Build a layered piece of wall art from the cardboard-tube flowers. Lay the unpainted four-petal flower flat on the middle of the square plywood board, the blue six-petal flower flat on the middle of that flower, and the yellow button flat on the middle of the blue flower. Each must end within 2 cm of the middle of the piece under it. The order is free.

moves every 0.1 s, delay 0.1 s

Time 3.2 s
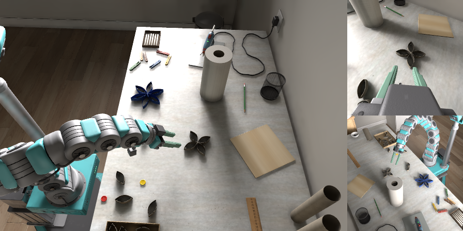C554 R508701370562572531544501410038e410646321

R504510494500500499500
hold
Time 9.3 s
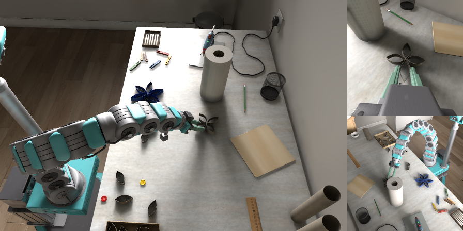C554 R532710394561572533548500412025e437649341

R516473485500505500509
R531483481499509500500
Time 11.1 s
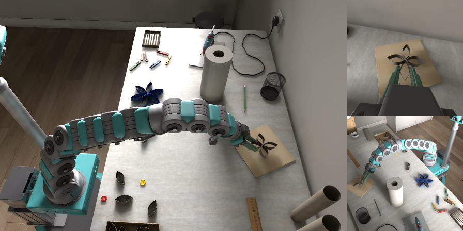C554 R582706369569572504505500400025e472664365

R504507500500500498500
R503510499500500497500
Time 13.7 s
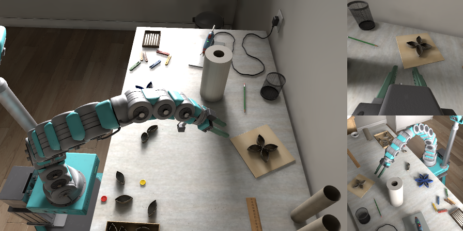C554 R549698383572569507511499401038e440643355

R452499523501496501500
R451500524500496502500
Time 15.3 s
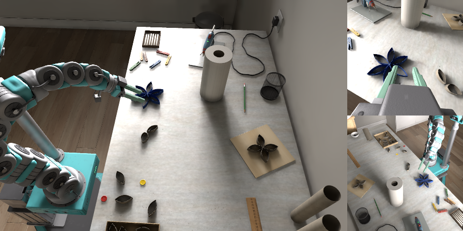C554 R467699425567571522531500405038e381634364

R472518515500498501500
R482516510
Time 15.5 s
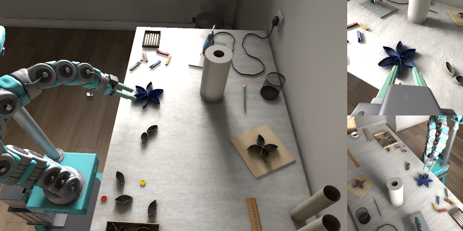C554 R461702428567571522532500405038e378635365

R490512505
R496508502
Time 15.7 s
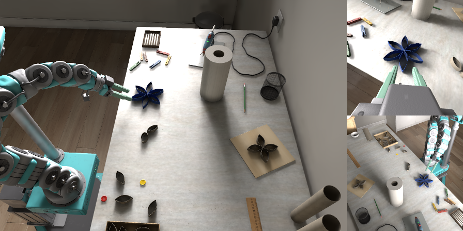C554 R456706431566571523533500406038e375637368

R499503500500499501500e506500498
hold
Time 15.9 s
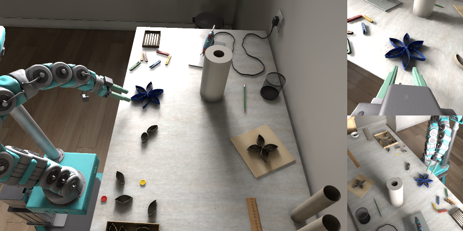C554 R455707431566571523533500406038e375637368

hold
R501505499
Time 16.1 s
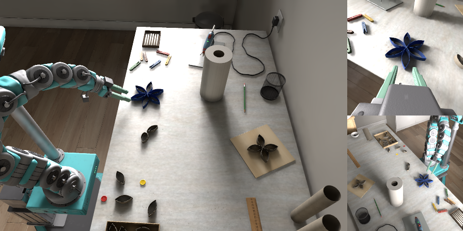C554 R455707431565572524534500406038e376637367

R501511499
R502511500
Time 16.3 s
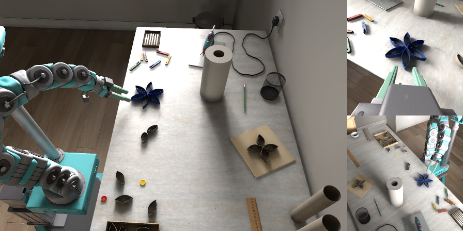C554 R455708431565572524534500406038e376637367

R506509501
R513505503
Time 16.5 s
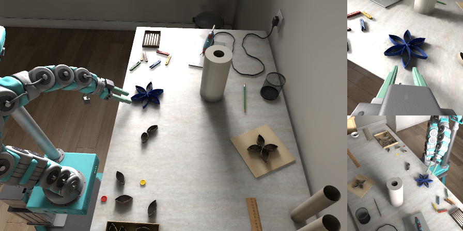C554 R456711431565572524534500406038e376638369

R519502506
R519500507
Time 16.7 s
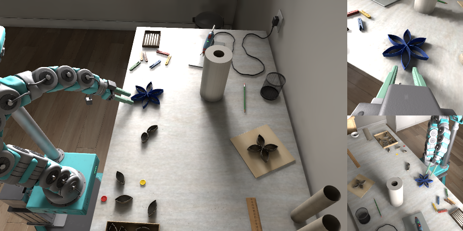C554 R459713432565572523534500406038e380638372

R516499505
R511499503
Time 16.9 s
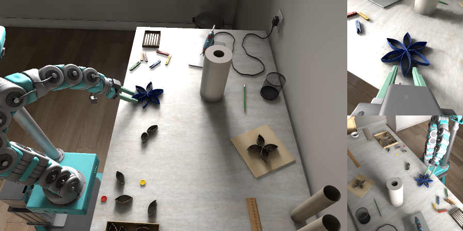C554 R463713434565572523534500406038e381638374

R507500501
R504500500
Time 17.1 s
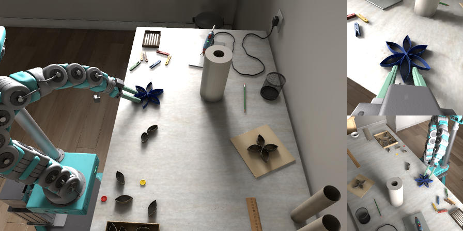C554 R465713434565572523534500406038e383638375

hold
hold
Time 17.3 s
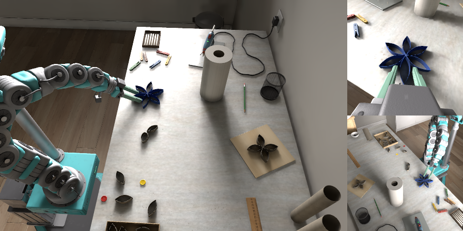C554 R466713435565572524534500406038e384638375

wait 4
R501500500
hold
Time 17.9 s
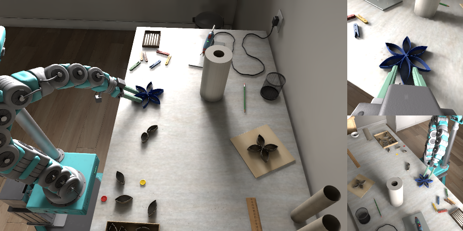C554 R466713435565572524534500406038e384638375

hold
hold
R500499499500500500497
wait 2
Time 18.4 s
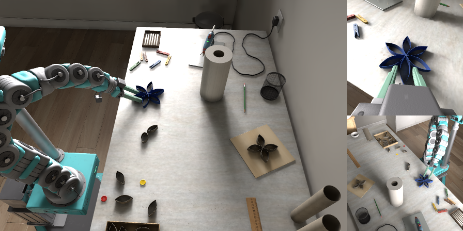C554 R466713435565572524534500406038e384638375

hold
R500500499500500500497
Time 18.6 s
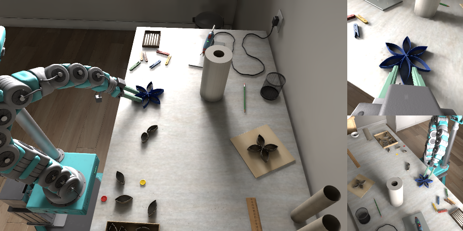C554 R466713435565572524534500406035e384638375

hold
R500499500500500500497
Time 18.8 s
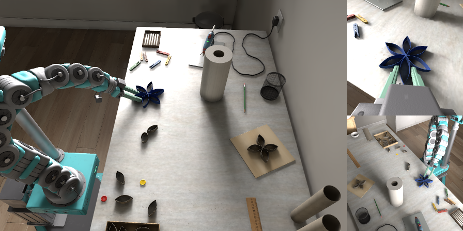C554 R466713435565572523534500406032e384638375

hold
R500500499500500500497
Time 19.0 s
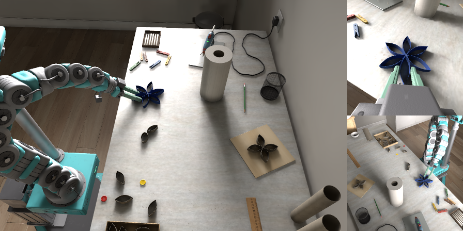C554 R466713435565572523534500406029e384638376

hold
hold
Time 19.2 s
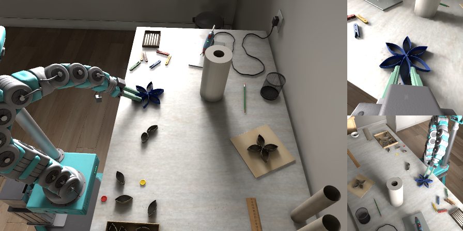C554 R466713435565572523534500406027e384638375

hold
R499496499
R498489498
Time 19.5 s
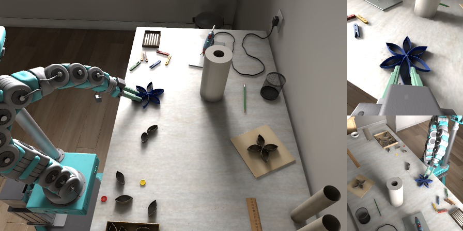C554 R466712435565572523534500406026e384638375

R500479495
R505468489500501500500
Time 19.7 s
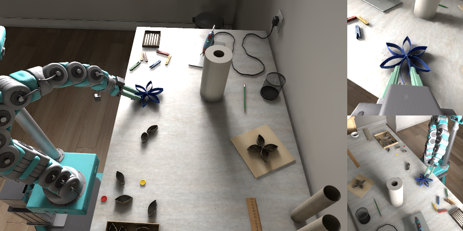C554 R466709434565572523534500406026e384637374

R517469482500502500500
R533481477500502500497e524494483
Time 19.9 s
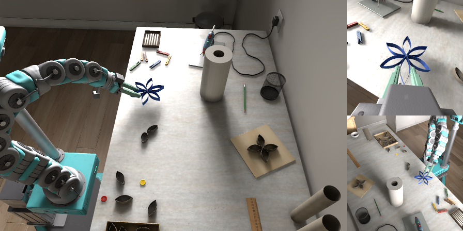C554 R467702432565572523533500406026e385635370

R543492473500503500496e531498486
R547496473501503499509
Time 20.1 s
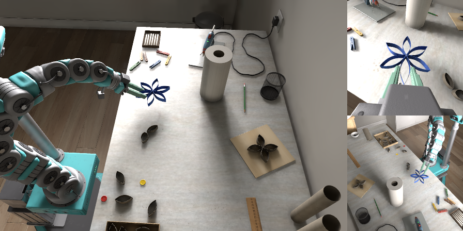C554 R478699425565573522531500405026e394634365

R547499473500503499500
R547500473500503499500
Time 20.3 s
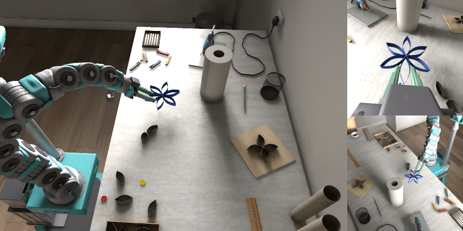C554 R489699419566572521529501404026e401634362

R547500473500504499500
R546499473500504499500
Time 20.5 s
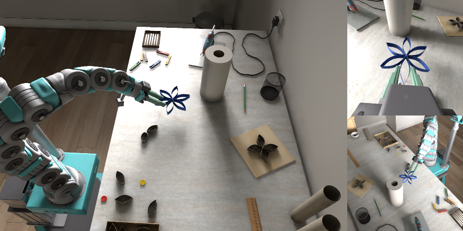C554 R496699415566572520528501404026e404634361

R546498473500504499500
R546499473500504499500e534507492
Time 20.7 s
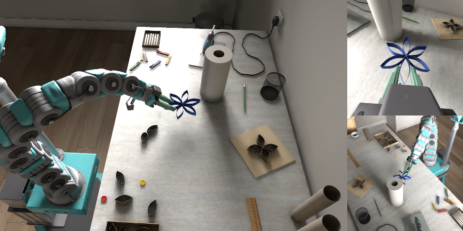C554 R509699408567573517524501403026e415636359

R546499473500504499500e535509492
R547499473499504499500
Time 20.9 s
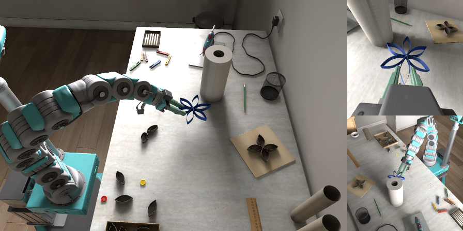C554 R517698403567573516522501403026e419637357

R547499474499504499500
R546497474500504498500
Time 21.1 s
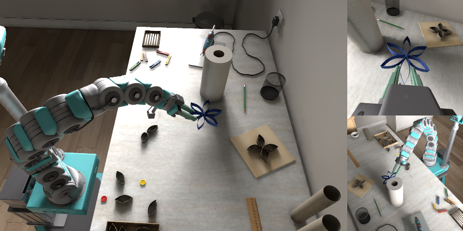C554 R530698396567573513519500402026e431640355

R546498474500503498509
R546497474500503498500
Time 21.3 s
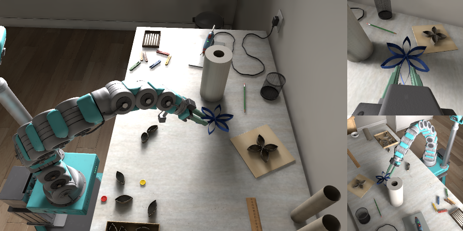C554 R538698391568573512517501401026e435641355

R546498474500504499500
R546498475500503499500
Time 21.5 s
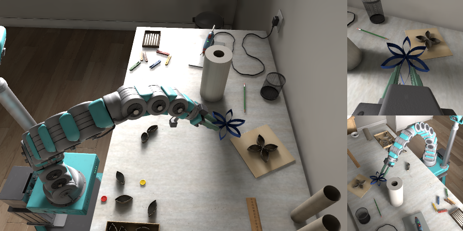C554 R548699385568573511515501401025e442644354

R545497476499503498500
R543498477499503498500
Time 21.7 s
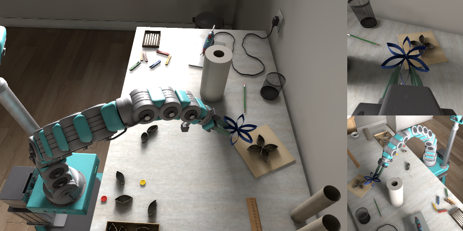C554 R561698378568573509512501401025e454650356

R540500479499503499500e534517518
R536501481e533516515
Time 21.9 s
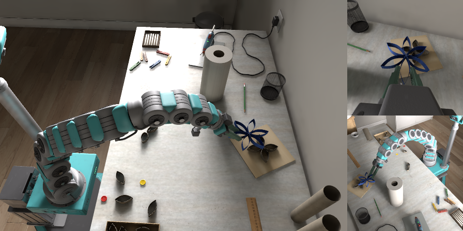C554 R567698374568573508511501401025e458652358

R530503485500501498500e529520512
R520504490500501498500e520517508
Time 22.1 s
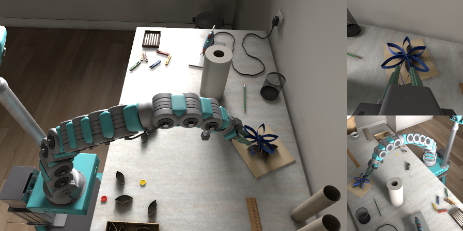C554 R577699370568573507510501400025e468658362

R511503494e511511505
R503501498
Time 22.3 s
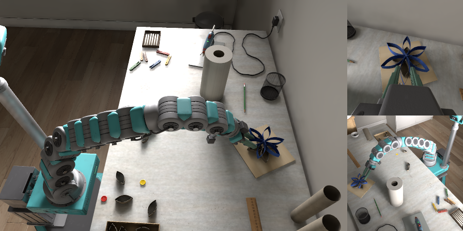C554 R579701368569572506509500400025e471660363

hold
R499498500
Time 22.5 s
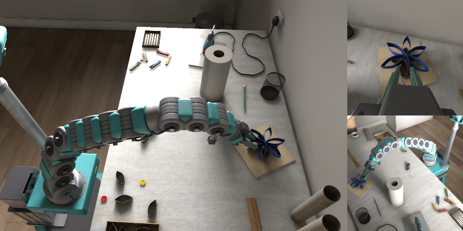C554 R579701368569572506509500400025e470660363

hold
R500501500
R501505500
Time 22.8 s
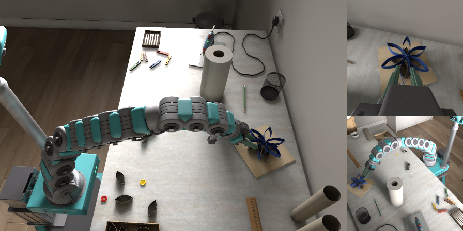C554 R580701368569572506509500400025e471661363

R502509500
R502512500500500500509
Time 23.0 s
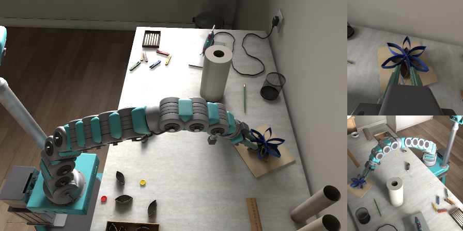C554 R580703368569572506509500400025e471661363

R501512500
R500508499
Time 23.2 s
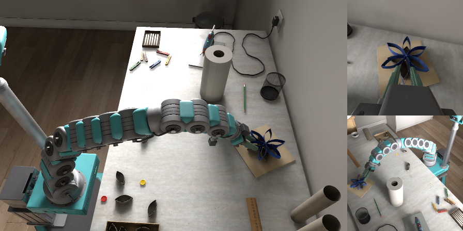C554 R581705369569572506509500400025e471662363

R499503499
R499500499
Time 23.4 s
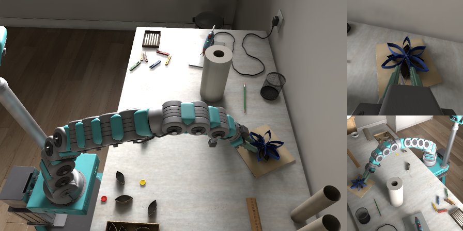C554 R581707369569572506509500400025e471662362

hold
hold
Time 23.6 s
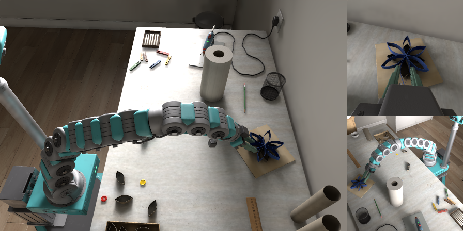C554 R581708369569572506509500400025e471662362

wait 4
R499498499
hold
hold
hold
R499499499500500500512
hold
hold
hold
